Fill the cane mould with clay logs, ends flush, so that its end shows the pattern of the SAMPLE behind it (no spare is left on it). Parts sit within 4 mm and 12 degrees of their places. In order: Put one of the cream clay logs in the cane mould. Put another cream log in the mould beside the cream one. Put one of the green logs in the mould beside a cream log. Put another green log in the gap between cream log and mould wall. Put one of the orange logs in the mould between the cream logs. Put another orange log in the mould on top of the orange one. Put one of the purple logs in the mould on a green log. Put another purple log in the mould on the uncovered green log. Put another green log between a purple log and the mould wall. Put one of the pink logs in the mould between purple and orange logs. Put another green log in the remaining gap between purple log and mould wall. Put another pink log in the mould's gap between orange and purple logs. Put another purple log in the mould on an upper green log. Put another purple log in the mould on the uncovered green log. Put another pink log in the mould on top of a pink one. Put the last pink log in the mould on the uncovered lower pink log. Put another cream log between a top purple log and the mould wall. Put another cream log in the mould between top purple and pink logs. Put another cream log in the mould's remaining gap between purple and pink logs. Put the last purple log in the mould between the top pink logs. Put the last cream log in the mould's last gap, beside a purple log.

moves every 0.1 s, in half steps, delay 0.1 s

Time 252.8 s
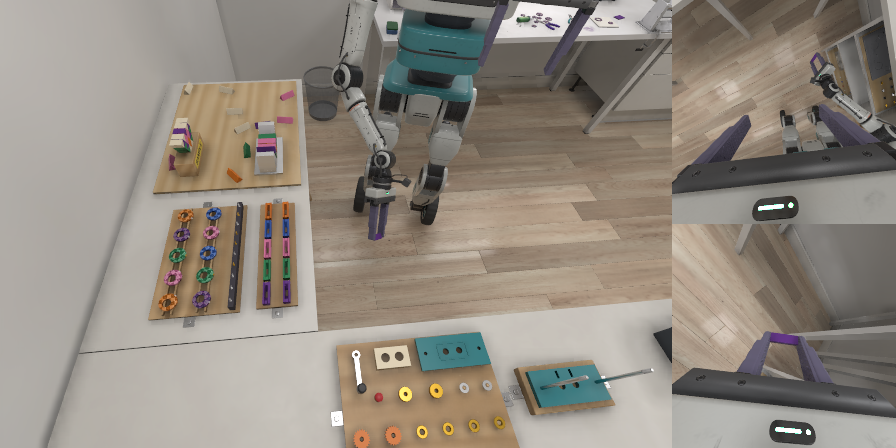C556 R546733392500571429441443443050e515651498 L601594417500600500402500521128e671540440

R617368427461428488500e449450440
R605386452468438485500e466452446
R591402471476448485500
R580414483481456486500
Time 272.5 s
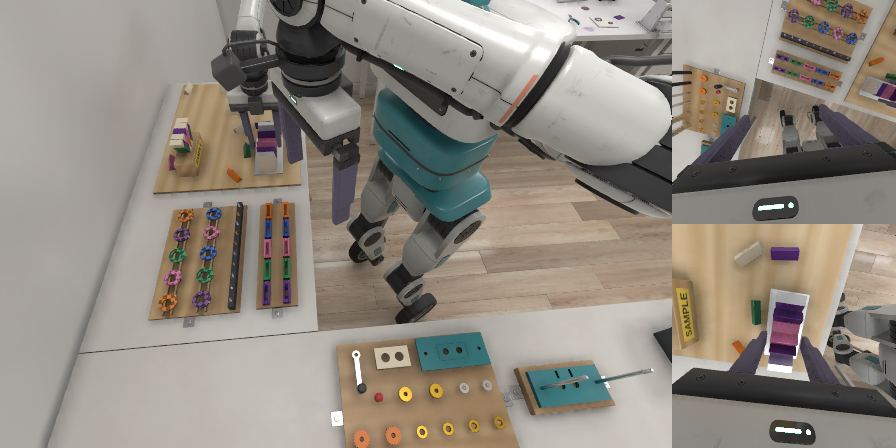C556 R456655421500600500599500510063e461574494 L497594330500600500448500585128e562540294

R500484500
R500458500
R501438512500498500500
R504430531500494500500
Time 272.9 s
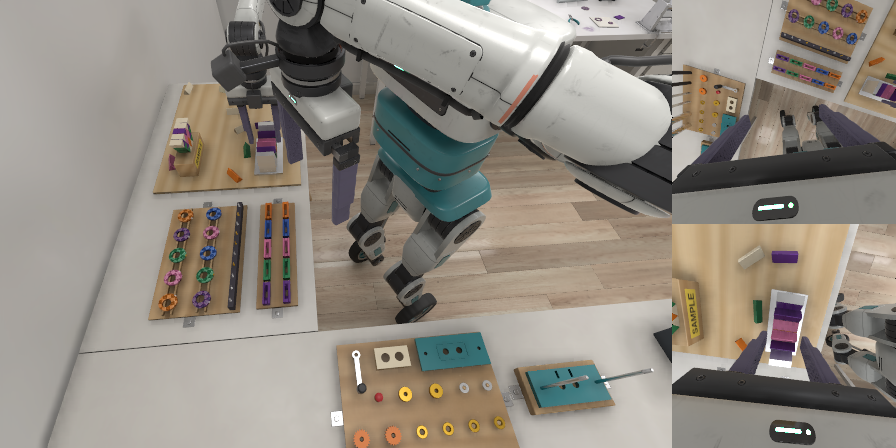C556 R456651421500600500599500510063e461573495 L497594330500600500448500585128e562540294

R507444558502488499500
R508474584502480499500
R509498597500478500500
R510512602500478500500
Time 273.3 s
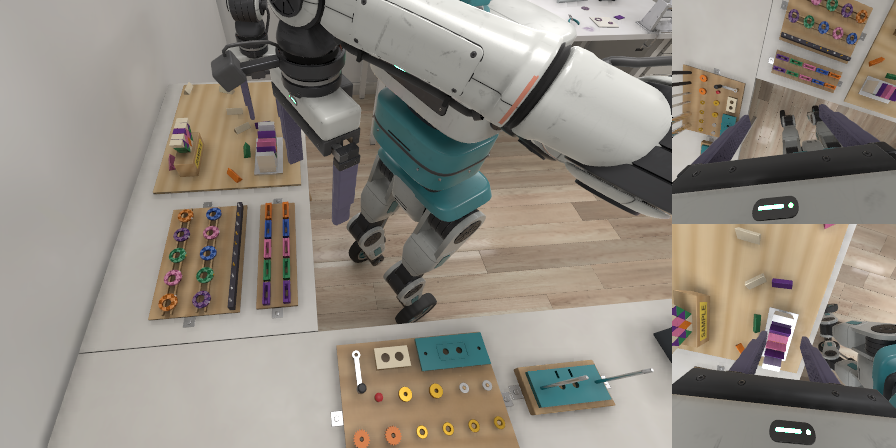C556 R458640435500600500598500522063e470574507 L497594329500600500448500585128e562540294

R510518599502476499500
R509524597502476499500
R509526597502476499500e595544550
R509528597503476501500
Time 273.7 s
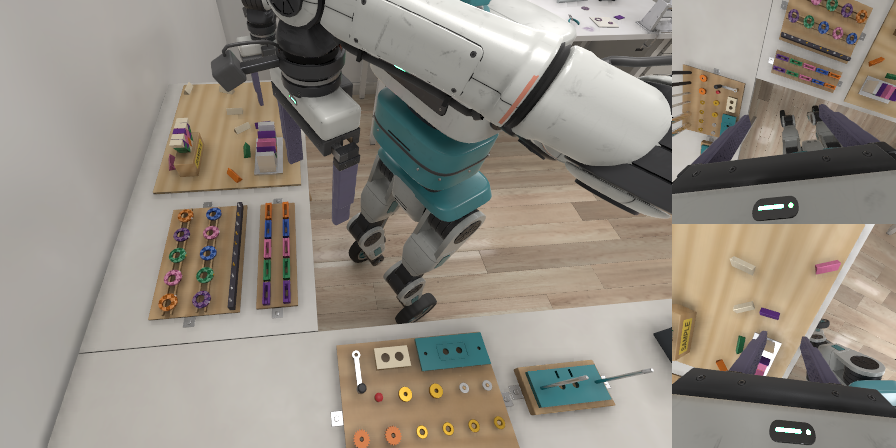C556 R460644457500600499592500539063e490583523 L497594329500600500448500585128e562540294

R509530597503476501500
R511534596502478499500
R510536594502478499500e589526515
R509536593503476501500e582522508
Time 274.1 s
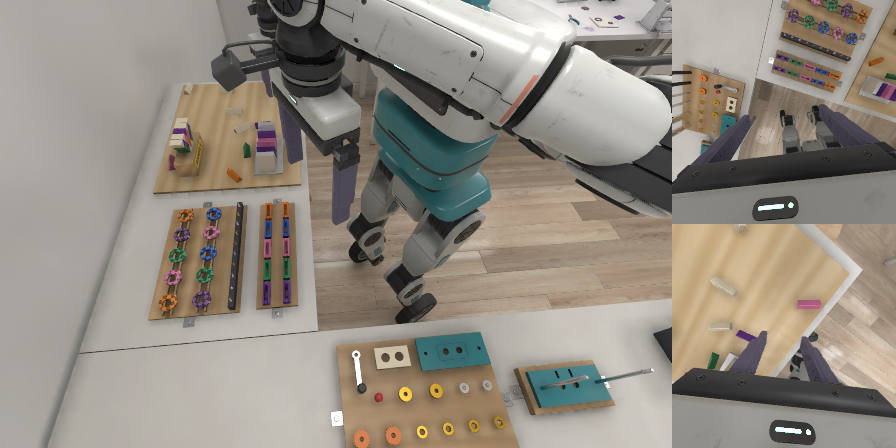C556 R462651478500600499584500554063e512591531 L497594330500600500448500585128e562540294

R506536582501480502500e566512502
R505534566500486500500e552504502
R504524543502492499500e529504500
R501510516
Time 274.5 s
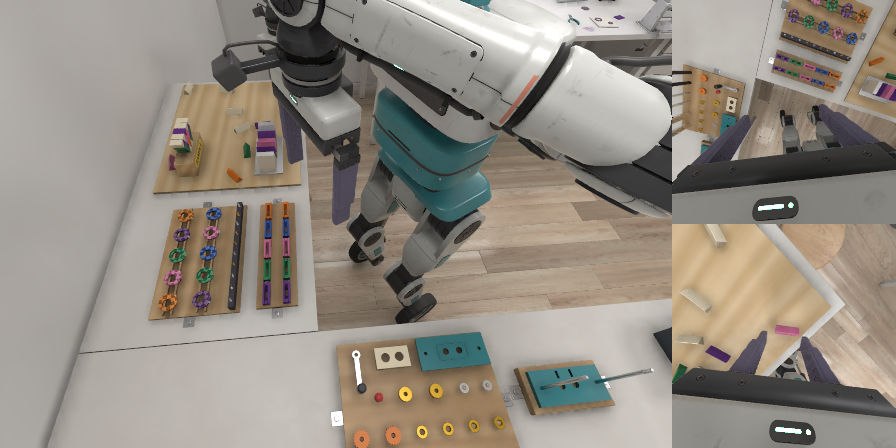C556 R463659495500600499576500565063e528594532 L497594330500600500448500585128e562540294

R499502503
hold
hold
R499522498
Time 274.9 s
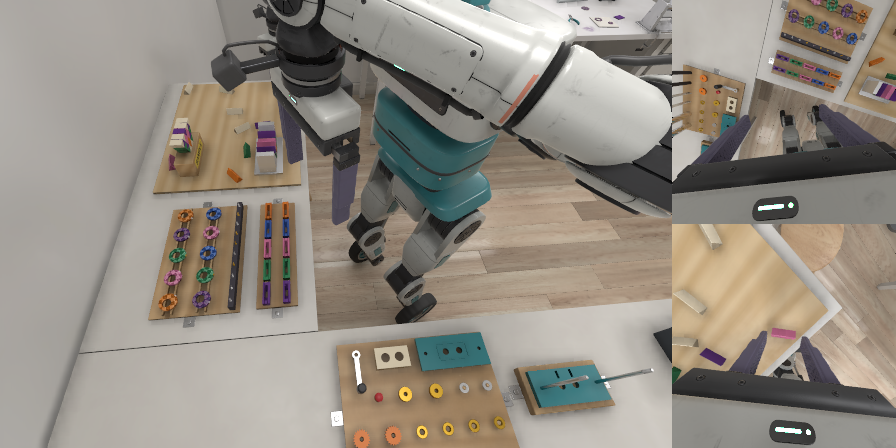C556 R463659496500600500576500565063e529594532 L497594330500600500448500585128e562540294

R499542498
R500540500
R500526500
hold
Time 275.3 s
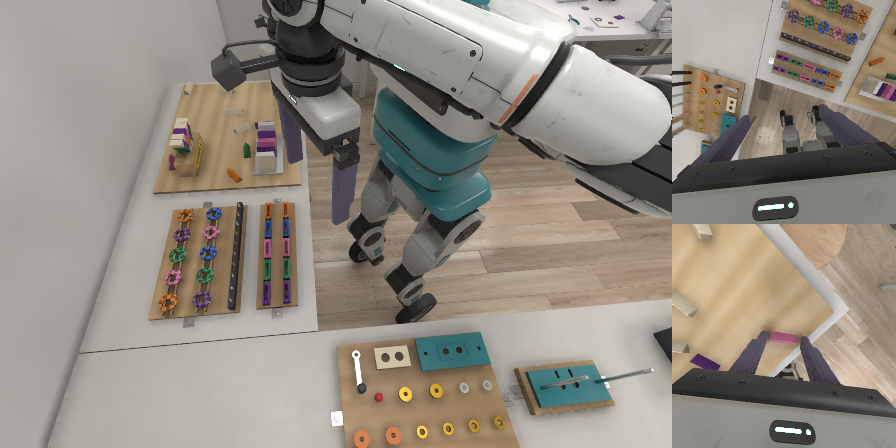C556 R463667496501600500576499565063e528594532 L497594330500600500448500585128e562540294

R500502500
hold
hold
R500500500500498500481
hold
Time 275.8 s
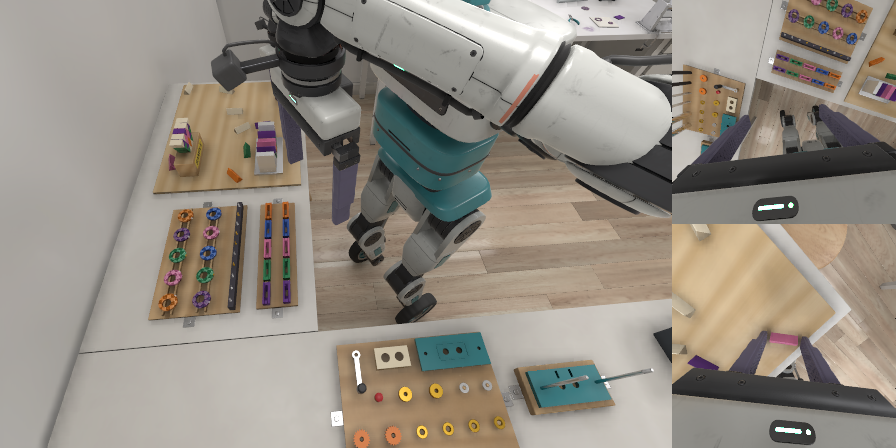C556 R463667496500600500576500565063e528594532 L497594330500600500448500585128e562540294

hold
hold
hold
hold
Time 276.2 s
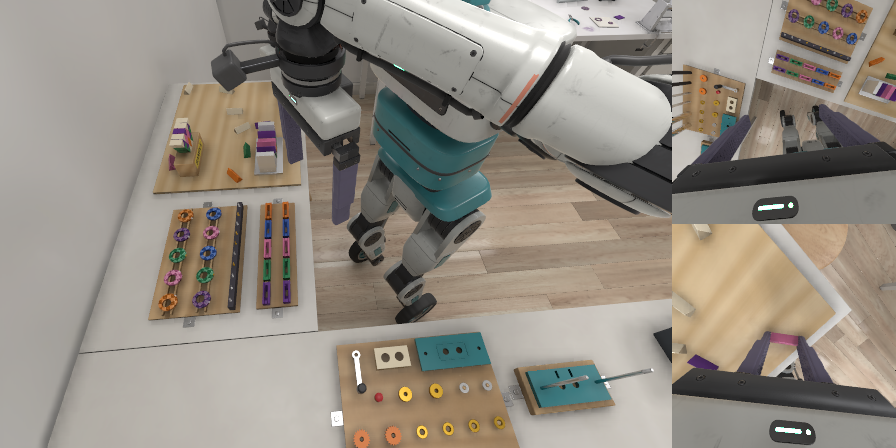C556 R463667496500600500575500566050e528594532 L497594330500600500448500585128e562540294

R500484500e504508499
R500458500e504506499
R498436494500502500500e498500501
R499422484500502500500e487496502
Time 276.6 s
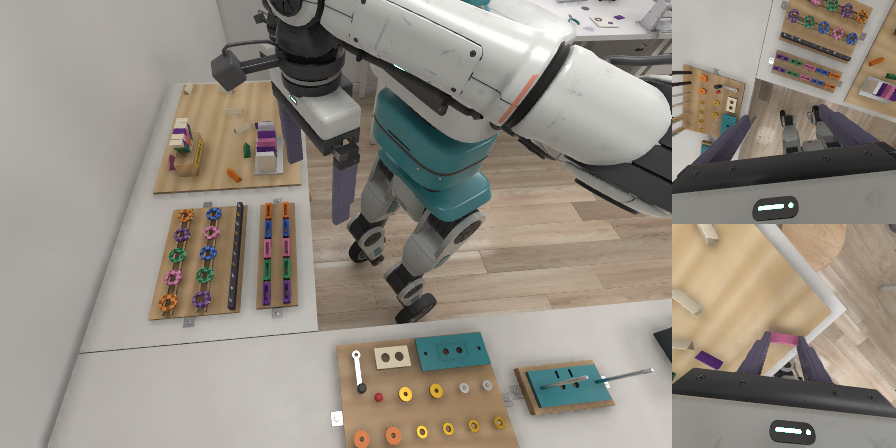C556 R463661496500600500576500565050e529595532 L497594330500600500448500585128e562540294

R497430459500508500500e464494500
R493454428500518500500e436488497
R489472407500524500500e417482495
R490480401499524498500e409478489
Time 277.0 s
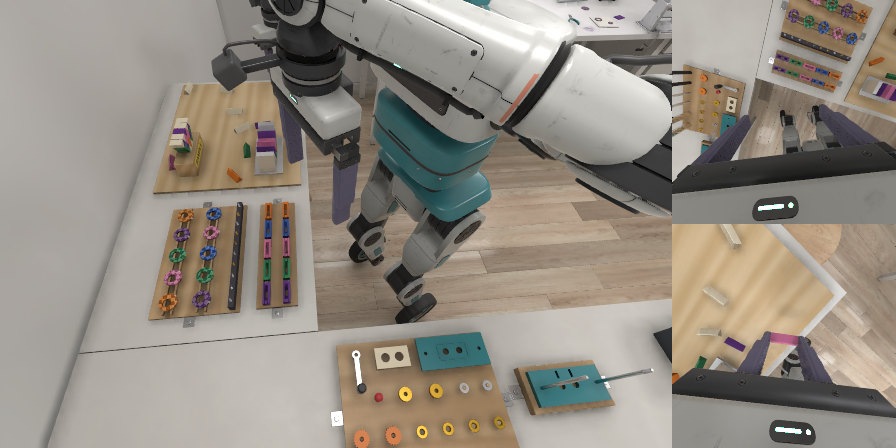C556 R462648484499600501582500558050e521593532 L497594330500600500448500585128e562540294

R490482401497526499500e405472479
R489484400498526501500e403470473
R489486400498526501500
R489488400498526501500
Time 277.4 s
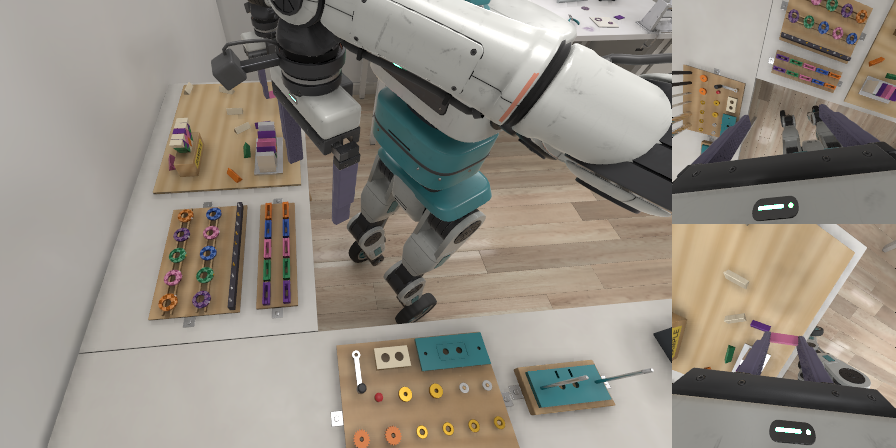C556 R460644462500600501591500541050e499587528 L497594330500600500448500585128e562540294

R490492401497526499500
R490494401497528499500
R489498400497528499500
R489506400498526501500
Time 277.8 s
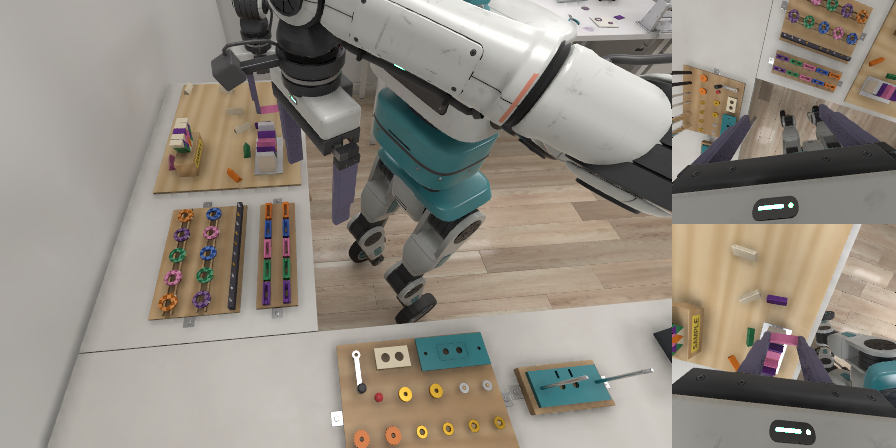C556 R458643440500600501598500522050e478577515 L497594330500600500448500585128e562539294

R490522420498520501500
R495540456
R496538483
R498520497
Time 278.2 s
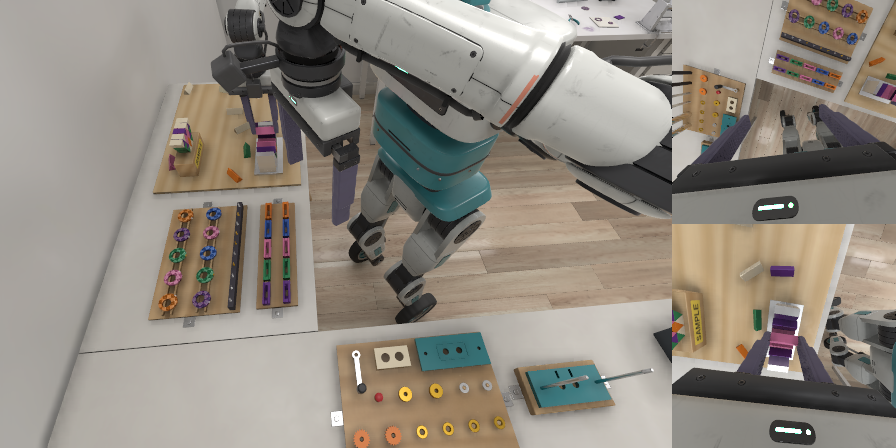C556 R456649426500600501599500511050e465574500 L497594329500600500448500585128e562539294

hold
hold
hold
R498512501500502500500
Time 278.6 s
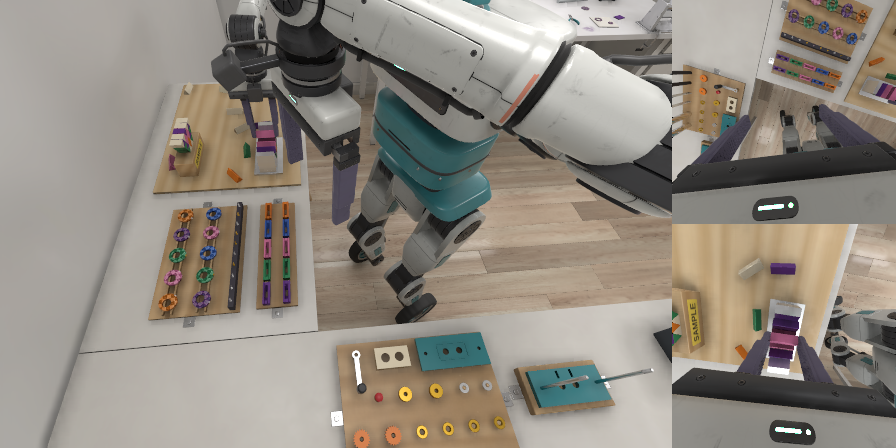C556 R456650426500600500599500511050e465574500 L497594330500600500448500585128e562539294

R498526501
R500526500
R501516502
hold
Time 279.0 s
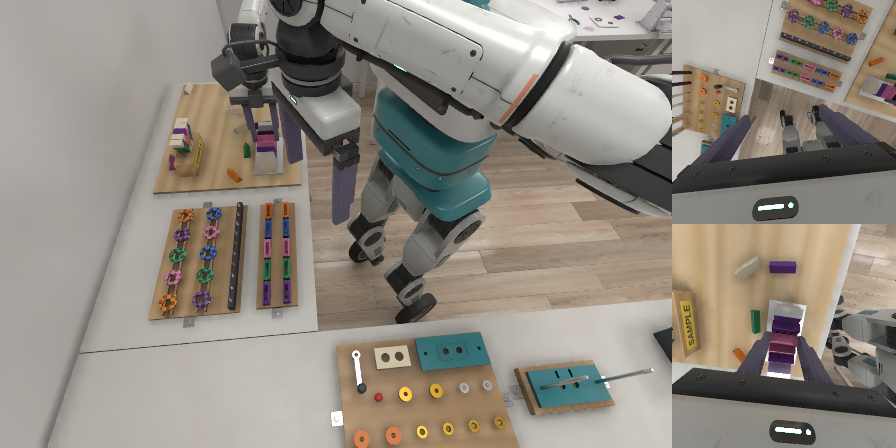C556 R456655426500600500600500510050e464576500 L497594330500600500448500585128e562540294

R500502500
hold
hold
R500500500500500500513
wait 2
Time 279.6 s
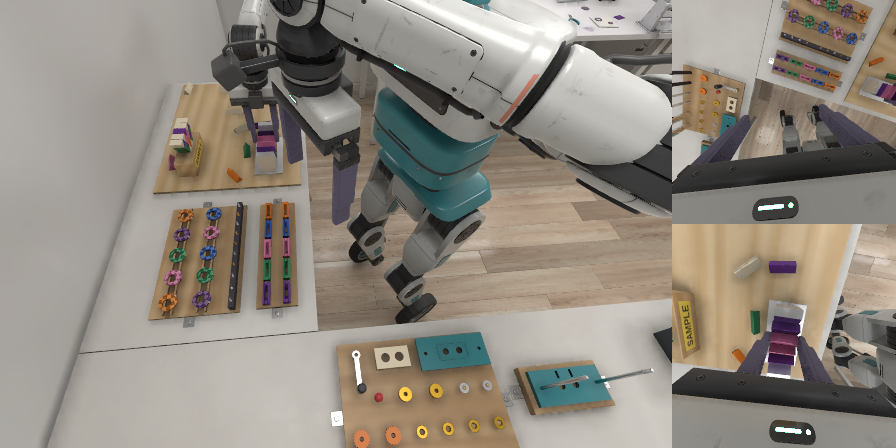C556 R456655426500600500600500510050e464576500 L497594330500600500448500585128e562540294

hold
R500486500
R500462500500498500500
R496438505494490499500
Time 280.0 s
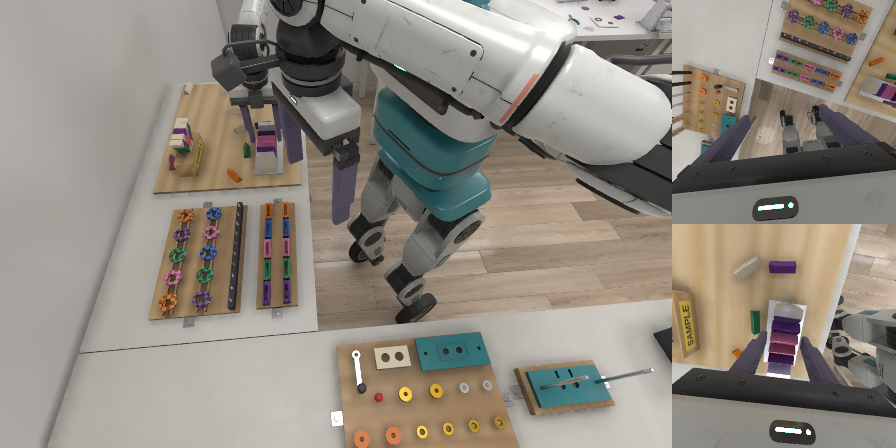C556 R456654426500600500600500510063e464576500 L497594330500600500448500585128e562540294

R491424511487480499500
R479432526483472497500
R460456545482470495500
R448488556484470494500
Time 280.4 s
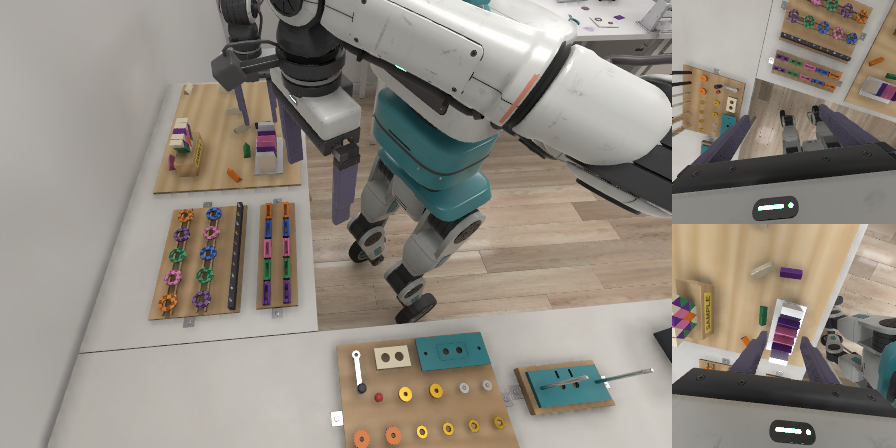C556 R453639429502600492597500523063e470575507 L497594330500600500448500585128e562540294

R448518559484470494500
R448538556483470492500
R452550554484470491500
R454556550486470493500
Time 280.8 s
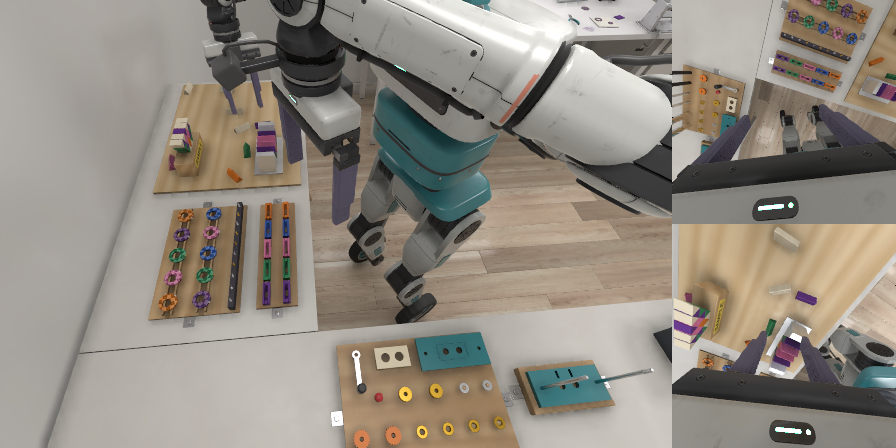C556 R443640440509598481591500542063e479579516 L497594330500600500448500585128e562540294

R457560548486468493500
R463556541487472492500
R472552533491480494500
R482538519496488498500
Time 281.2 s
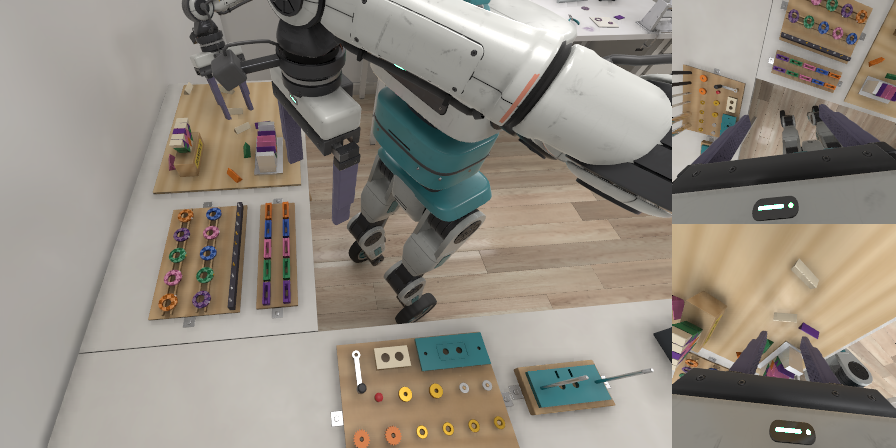C556 R433654451523593473577499563063e477580514 L497594330500600500448500585128e562540294

R493516507
R498502501
hold
hold
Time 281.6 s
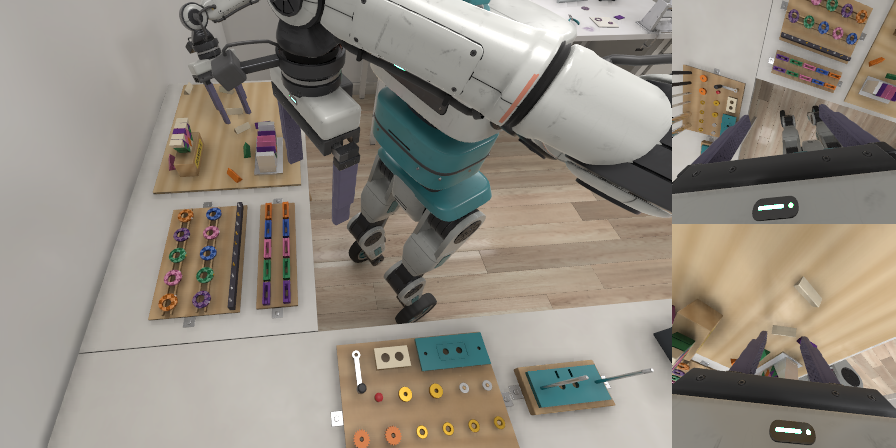C556 R430659454526592472574500567063e475581512 L497594330500600500448500585128e562539294

R500522500
R498542501
R498540501e492498491 Le501500502
R500524500
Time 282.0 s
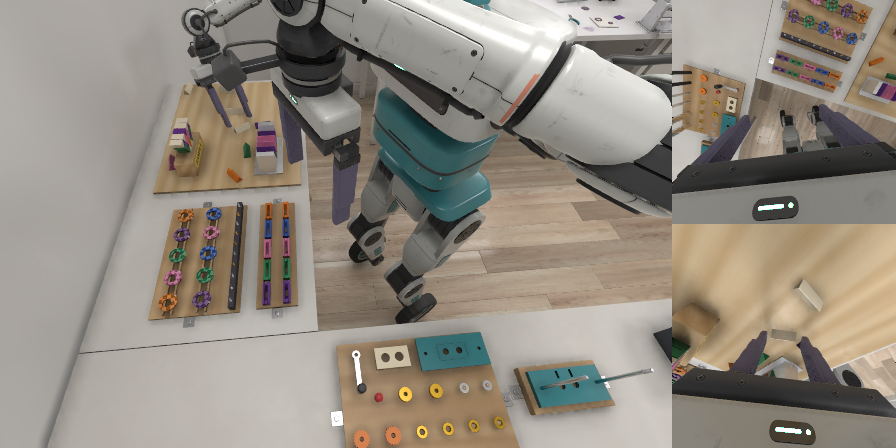C556 R430663454526593472574500567063e474581512 L497594330500600500448500585128e562540294

R500510500498500501500
hold
hold
hold
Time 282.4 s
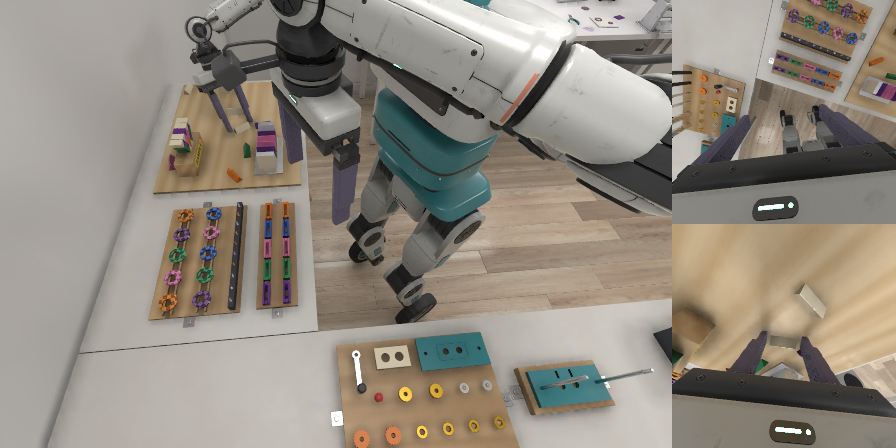C556 R430667454525592472574500567063e474581511 L497594330500600500448500585128e562539294

R500500500500500500481
hold
hold
hold
R500496500
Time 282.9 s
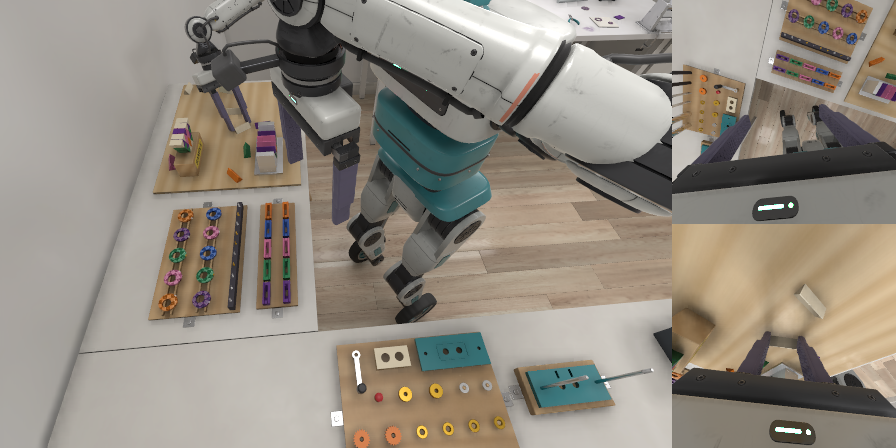C556 R430667454525592471574500567049e474581511 L497594330500600500448500585128e562539294

R500472500503500501500
R501444497504502502500
R501430494511510509500
R506426494520516516500
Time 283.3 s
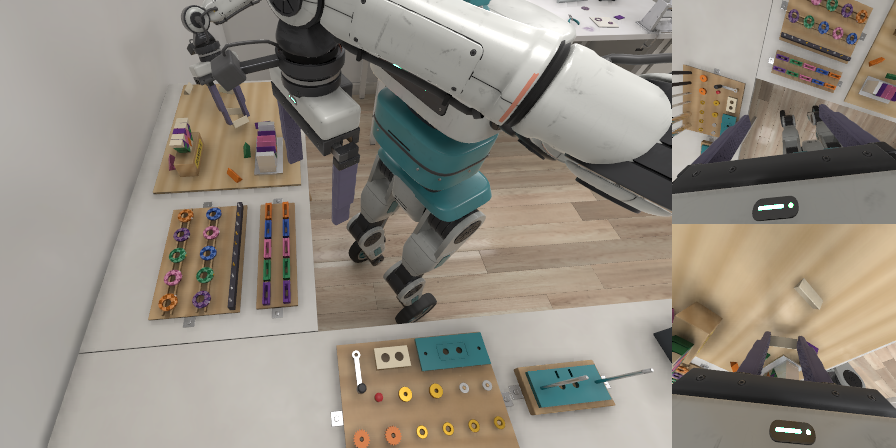C556 R430659454523594474575500566049e475580512 L497594330500600500448500585128e562539294

R508426487525518519500
R512430482527520518500
R516436473527520516500
R522444464526520514500
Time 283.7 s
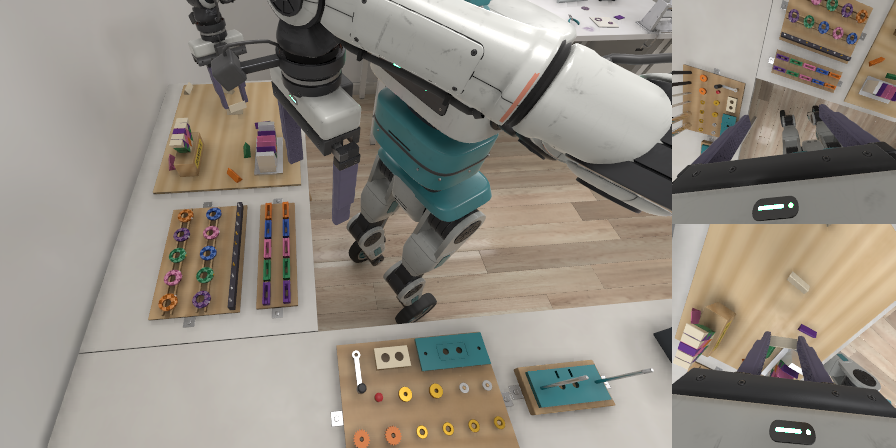C556 R432643451506599490584501554049e478579515 L497594330500600500448500585128e562539294

R529454457528518513500
R533464449528518513500e451464444
R536476442528520513500e445458428
R538488441529520512500e442456409
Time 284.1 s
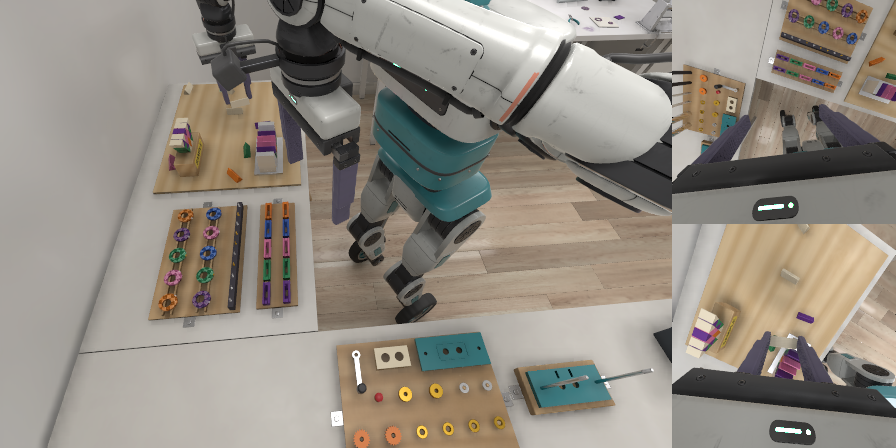C556 R439633441495599511591500542049e469573506 L497594330500600500448500585128e562539294

R540500440530520509500
R540508440530520509500
R540518440530520509500e460466375
R539524443529520507500e476458362
